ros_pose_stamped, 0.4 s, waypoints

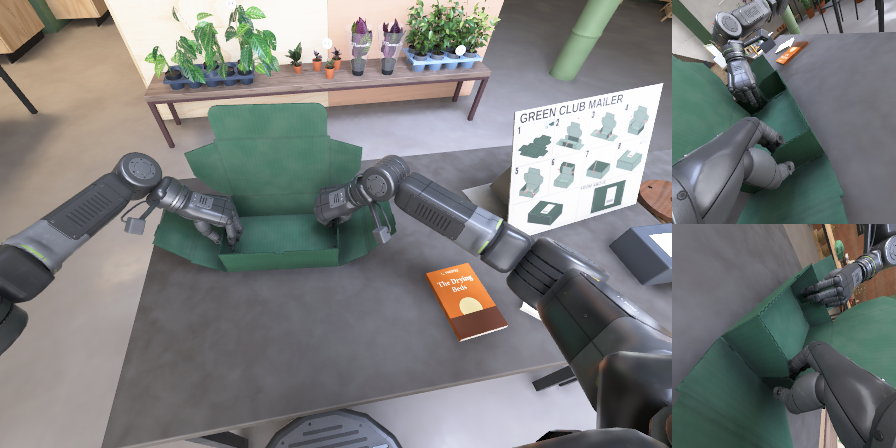R 559 -94 29, 39 -9 -92, 9 99 -6, 0, tips 16 37 124, 22 49 125, 7 49 125, -10 43 55, -22 42 51. L 531 151 39, -5 -9 -99, 8 99 -9, 0, tips 16 -39 124, 26 -51 125, 6 -51 126, -10 -41 57, -22 -41 52. Base. Head -10 48. Camera 89 -13 596, 63 -12 -77, -17 -98 1
right_pose: {position: {x: 0.5589, y: -0.0938, z: 0.0292}, orientation: {x: 0.037, y: 0.978, z: -0.040, w: 0.201}}
right_gripper: {position: 0.0000}
right_thumb: {thumb_x: 0.0156, thumb_y: 0.0369, thumb_z: 0.1240}
right_index: {index_x: 0.0223, index_y: 0.0487, index_z: 0.1251}
right_middle: {middle_x: 0.0070, middle_y: 0.0491, middle_z: 0.1252}
right_ring: {ring_x: -0.0099, ring_y: 0.0431, ring_z: 0.0551}
right_little: {little_x: -0.0221, little_y: 0.0417, little_z: 0.0506}
left_pose: {position: {x: 0.5306, y: 0.1515, z: 0.0392}, orientation: {x: -0.040, y: -0.998, z: 0.046, w: 0.022}}
left_gripper: {position: 0.0000}
left_thumb: {thumb_x: 0.0157, thumb_y: -0.0389, thumb_z: 0.1235}
left_index: {index_x: 0.0255, index_y: -0.0505, index_z: 0.1251}
left_middle: {middle_x: 0.0063, middle_y: -0.0510, middle_z: 0.1261}
left_ring: {ring_x: -0.0098, ring_y: -0.0410, ring_z: 0.0572}
left_little: {little_x: -0.0216, little_y: -0.0406, little_z: 0.0520}
base: {forward: 0.0000, left: 0.0000, turn_left: 0.000}
head: {pan: -0.175, tilt: 0.838}

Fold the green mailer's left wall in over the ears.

right_pose: {position: {x: 0.5528, y: -0.0959, z: 0.0209}, orientation: {x: 0.027, y: 0.937, z: -0.042, w: 0.347}}
right_thumb: {thumb_x: 0.0208, thumb_y: 0.0680, thumb_z: 0.1100}
right_index: {index_x: 0.0184, index_y: 0.0311, index_z: 0.1160}
right_middle: {middle_x: 0.0051, middle_y: 0.0398, middle_z: 0.1198}
right_ring: {ring_x: -0.0100, ring_y: 0.0430, ring_z: 0.0553}
right_little: {little_x: -0.0214, little_y: 0.0412, little_z: 0.0510}
left_pose: {position: {x: 0.5296, y: 0.1521, z: 0.0341}, orientation: {x: -0.041, y: -0.998, z: 0.044, w: 0.020}}
left_thumb: {thumb_x: 0.0187, thumb_y: -0.0659, thumb_z: 0.1108}
left_index: {index_x: 0.0195, index_y: -0.0368, index_z: 0.1183}
left_middle: {middle_x: 0.0041, middle_y: -0.0349, middle_z: 0.1161}
left_ring: {ring_x: -0.0098, ring_y: -0.0415, ring_z: 0.0568}
left_little: {little_x: -0.0217, little_y: -0.0418, little_z: 0.0509}
base: {forward: -0.0002, left: 0.0000, turn_left: 0.000}
